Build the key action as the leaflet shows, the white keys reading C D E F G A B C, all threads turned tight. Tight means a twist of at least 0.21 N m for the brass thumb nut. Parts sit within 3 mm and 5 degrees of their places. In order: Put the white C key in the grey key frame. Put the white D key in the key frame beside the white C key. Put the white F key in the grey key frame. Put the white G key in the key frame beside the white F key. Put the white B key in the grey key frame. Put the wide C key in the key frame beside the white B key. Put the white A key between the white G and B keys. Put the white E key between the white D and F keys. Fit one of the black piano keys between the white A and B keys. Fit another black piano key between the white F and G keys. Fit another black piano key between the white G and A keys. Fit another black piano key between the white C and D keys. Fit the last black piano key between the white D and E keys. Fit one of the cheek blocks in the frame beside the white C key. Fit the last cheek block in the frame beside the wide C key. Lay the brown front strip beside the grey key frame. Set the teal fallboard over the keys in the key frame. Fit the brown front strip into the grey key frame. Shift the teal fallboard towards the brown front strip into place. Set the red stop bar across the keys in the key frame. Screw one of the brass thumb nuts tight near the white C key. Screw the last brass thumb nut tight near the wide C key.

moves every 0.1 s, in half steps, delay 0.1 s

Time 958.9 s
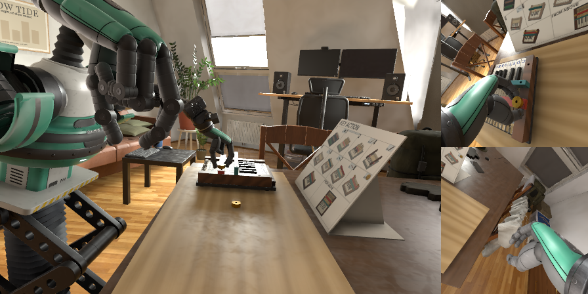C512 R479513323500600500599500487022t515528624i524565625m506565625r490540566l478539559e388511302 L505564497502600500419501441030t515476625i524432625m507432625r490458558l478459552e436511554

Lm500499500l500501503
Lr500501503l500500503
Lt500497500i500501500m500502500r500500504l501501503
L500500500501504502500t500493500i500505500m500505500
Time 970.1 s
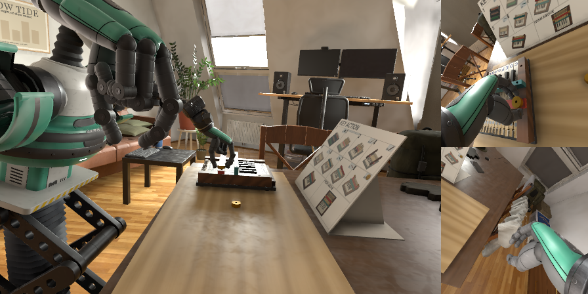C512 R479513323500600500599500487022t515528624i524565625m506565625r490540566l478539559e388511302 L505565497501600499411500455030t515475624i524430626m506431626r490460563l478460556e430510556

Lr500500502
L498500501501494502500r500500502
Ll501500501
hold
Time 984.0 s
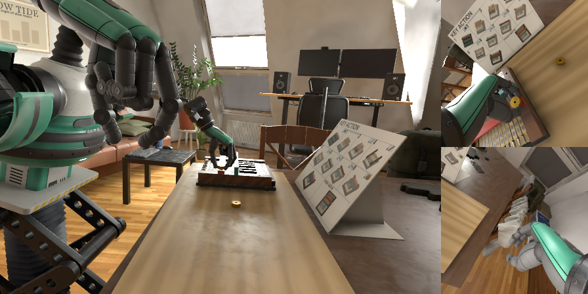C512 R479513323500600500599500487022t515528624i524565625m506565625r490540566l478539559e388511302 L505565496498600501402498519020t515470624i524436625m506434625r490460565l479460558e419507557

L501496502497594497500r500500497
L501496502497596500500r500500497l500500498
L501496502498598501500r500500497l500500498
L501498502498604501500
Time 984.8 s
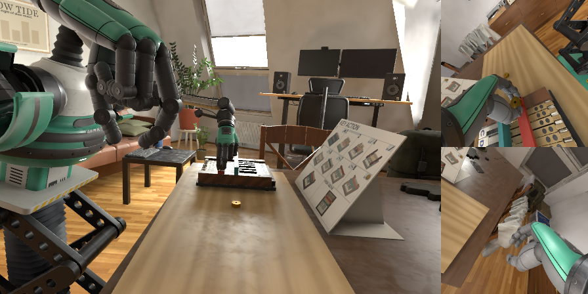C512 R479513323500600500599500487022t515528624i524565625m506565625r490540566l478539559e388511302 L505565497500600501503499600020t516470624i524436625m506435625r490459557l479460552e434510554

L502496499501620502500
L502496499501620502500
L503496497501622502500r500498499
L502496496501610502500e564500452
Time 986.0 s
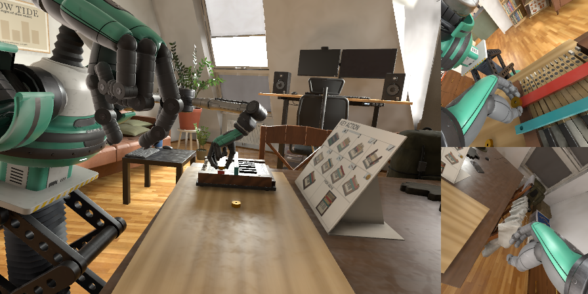C512 R479513323500600500599500487022t515528624i524565625m506565625r490540566l478539559e388511302 L506565496500600500600500505020t516470624i524436625m506435625r490457556l478458551e463513538

L499496498500488500500t501500500i500499500m500499500
L499496498500470500500t500501500i500499500m500499500
L499496498500452500500t500502500i500498500m500498500
L500498500500426500500t500502500i500497500m500497500e464494529
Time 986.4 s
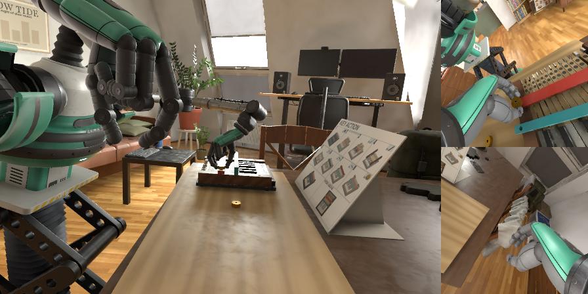C512 R479513323500600500599500487022t515528624i524565625m506565625r490540566l478539559e388511302 L505565496500600500599500515023t516472625i524435625m507433626r490457556l478458551e462513539

L498498501499404498500t500503500i500496500m500497500
L497498503499390498500
L497500503500384500500r500502502l500501502
L498498501500380500500r500501504l501503503
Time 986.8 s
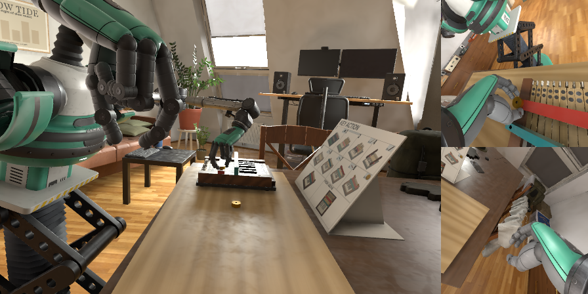C512 R479513323500600500599500487022t515528624i524565625m506565625r490540566l478539559e388510302 L505565496500600501573499568030t516475625i524431625m507430626r490457556l478458551e453512546

L498500501499380498500t499501500i499500500r500503505l501502505
L496498501499380498500r500501506l500500504
L496500501499382498500l500500503
L497498500499386498500r500499503e409484521
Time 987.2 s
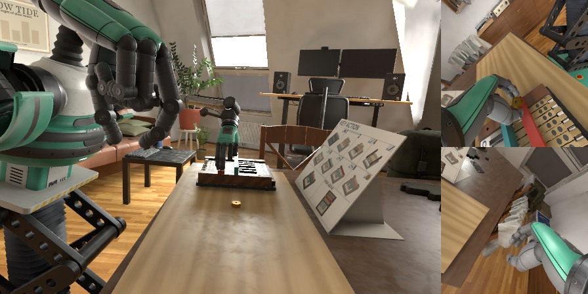C512 R479513323500600500599500487022t515528624i524565625m506565625r490540566l478539559e388510302 L505565497499600501499498600031t515476625i524430625m507430626r490460562l479461556e434510554

L497500497499390498500r500500502l500500502
L499498496499396498500r500500502
L497500497499404498500e460494503
L499500498500408497500l501500501
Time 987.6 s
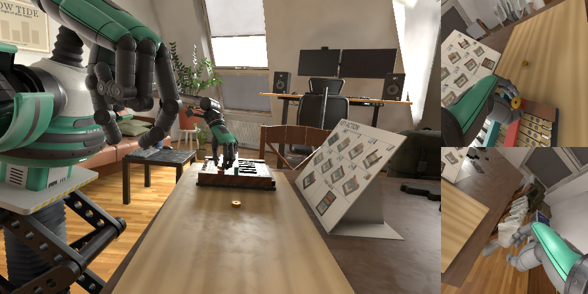C512 R479513323500600500599500487022t515528624i524565625m506565625r490540566l478539559e388511302 L505565497499600501430499572031t515476625i523430625m507430626r490460565l478461559e419507557

L500500497502408499500
L499502498503404500500
L502500499502396499500
L502498499502388499500
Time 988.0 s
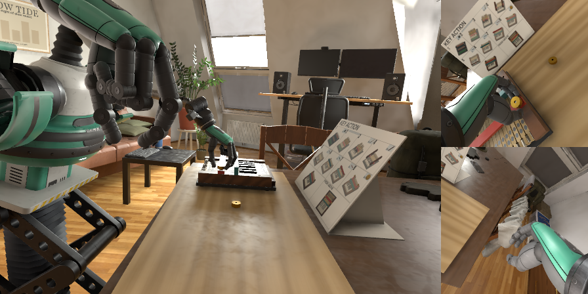C512 R479513323500600500599500487022t515528624i524565625m506565625r490540566l478539559e388510302 L505565496499600500401499515031t515476625i523430625m507430626r490460566l479461560e418507557

L502498499502398499500
L500498500503416500500
L501500502504446502500
hold
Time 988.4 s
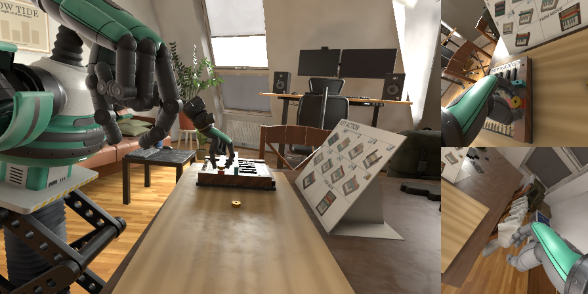C512 R479513323500600500599500487022t515528624i524565625m506565625r490540566l478539559e388510302 L505565496500600499414500449031t515476625i523430625m507430626r490460566l479461560e435511554

hold
L498498501
hold
Lt500494500i500505500m500505500
L500500500500506500500t500493500m500506500
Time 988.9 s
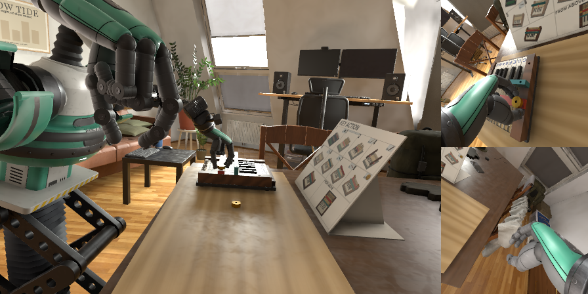C512 R479513323500600500599500487022t515528624i524565625m506565625r490540566l478539559e388510302 L505565496500600500420500440031t515476625i523430625m507430626r490460566l479461560e439512553

L500502500500516500500t500494500i500505500m500506500
L498502501500532500500t500499499i500501499m500501499
L497502500500554500500t500495498i500503499m500503498r500500499l500500499
L497502500500580500500t501490497i499505499m500504498r500500497l500500497
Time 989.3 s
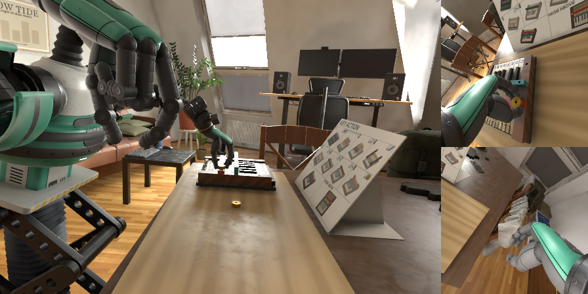C512 R479513323500600500599500487022t515528624i524565625m506565625r490540566l478539559e388510302 L505565496500600500414500449022t515472625i524434626m506434626r490460566l479461560e435511554

L497502500499596498500t501488497i499507499m500505499e410484518
L497500500497602500500i499507498r500500497l501500497
L497500500497600500500r500500497
L498500501497598500500t501490497m500506498r500500497l501499498
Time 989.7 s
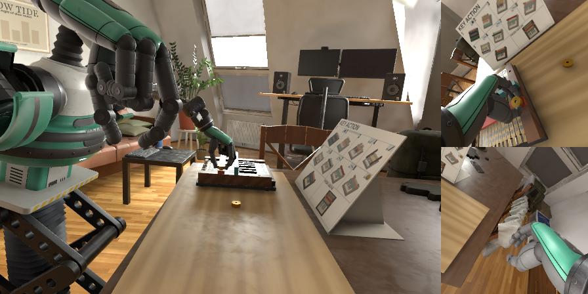C512 R479513323500600500599500487022t515528624i524565625m506565625r490540566l478539559e388511302 L505565497499600501400499508020t515469624i524434626m506434625r490460563l479461556e420508557

L500500500497594500500r500500497l500500498
L500500500497594500500
L500500500499598498500r500499497l500500498
L498498501499604498500
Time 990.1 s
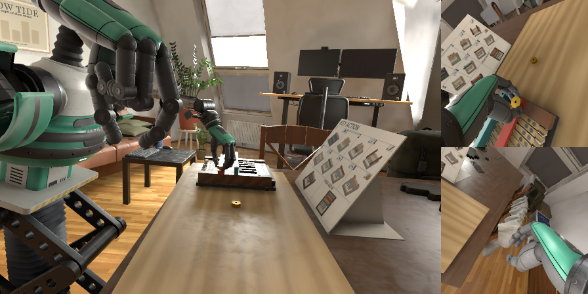C512 R479513323500600500599500487022t515528624i524565625m506565625r490540566l478539559e388511302 L505565497499600501426499567020t515470624i524434625m506435625r490460559l479460554e418507557

L500498500500610500500
L500498500500616500500r499499498l500499499
L500498500500618500500
L500498500500620500500e603514463
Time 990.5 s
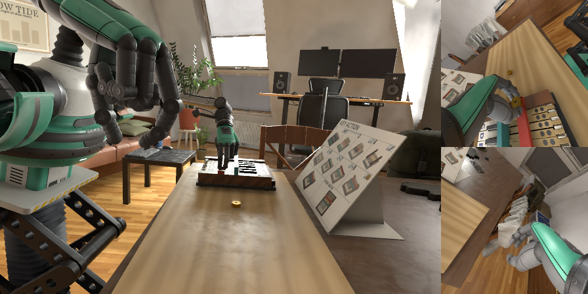C512 R479513323500600500599500487022t515528624i524565625m506565625r490540566l478539559e388511302 L505565497500600501491499600020t515470624i524435625m506435625r490459557l479460552e431510555

L500498500501620502500m500505498r500499499l500499499
L500498500501620502500
L500498500501618502500
L500498500503616500500e571500451
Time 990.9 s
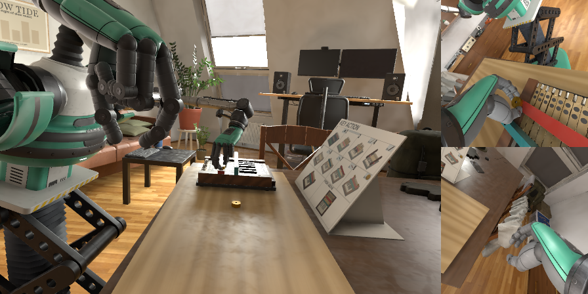C512 R479513323500600500599500487022t515528624i524565625m506565625r490540566l478539559e388510302 L505565497500600500567500574020t515470624i524435625m506435625r490458556l478458551e451513547

L500498500503600500500
L498498501503580500500
L498498501500546500500
hold
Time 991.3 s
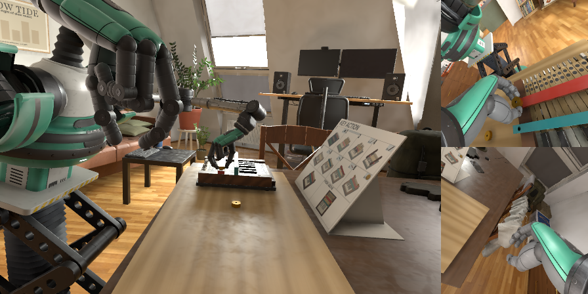C512 R479513323500600500599500487022t515528624i524565625m506565625r490540566l478539559e388511302 L506565496500600500599500513020t515470624i524435625m506435625r490457556l478458551e462513539

hold
hold
hold
L498498501502496499500t501491498i499505499m500503499
L498498501502488499500t500497500i500502500m500501500
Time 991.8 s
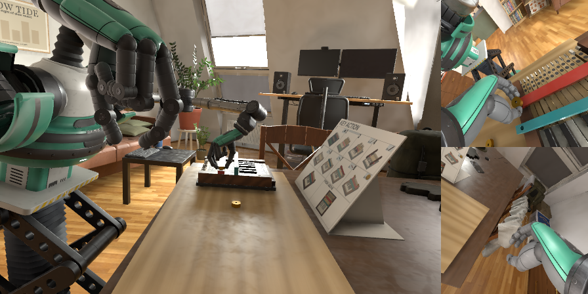C512 R479513323500600500599500487022t515528624i524565625m506565625r490540566l478539559e388511302 L505565496500600500600500505020t515470624i524435625m506435625r490457556l478458551e463513538

L500498503500472500500t500501500i500499500m500499500
L500498503500452500500m500499500
L500498503500428500500t501501500i500498500m500498500
L498498501500406500500t501502500i500497500m500498500e451494538
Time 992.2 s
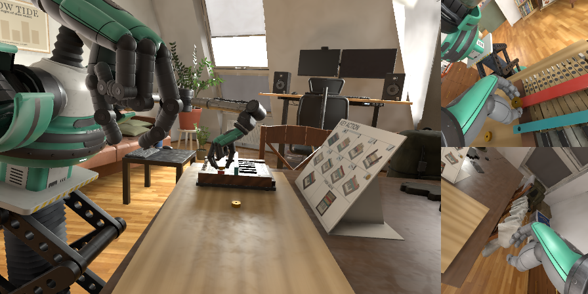C512 R479513323500600500599500487022t515528624i524565625m506565625r490540566l478539559e388511302 L505565496500600501597500523024t514472624i524434625m506434625r490457556l478458551e461513540

L497500503500390500500i500498500
L497500503499382498500
L498500501499380498500
L497498500499380498500
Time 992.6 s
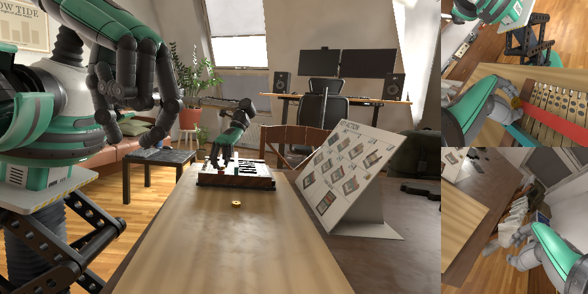C512 R479513323500600500599500487022t515528624i524565625m506565625r490540566l478539559e388511302 L505565497500600501559499581028t515474624i524431625m506431625r490457556l478458551e449512548

L499498498499380498500t500501500r500501502l500501501
L497500500499380498500
L499500498499384498500l500500501
L499498498497388497500m500499500r500500502l501501502
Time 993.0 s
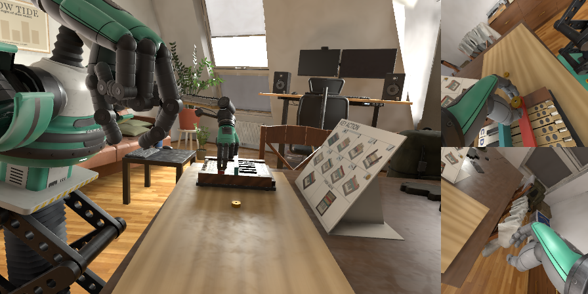C512 R479513323500600500599500487022t515528624i524565625m506565625r490540566l478539559e388511302 L505565497499600502481498598028t515475624i524431625m506431625r490458557l478459552e430510556

L500498497499396496500i500499500r500501503l501502502e436490508
L497498497500402497500r500502503l501502503
L499498496499406498500r500500502l500500502
L497500497500408500500t500501500r500500502l500500502
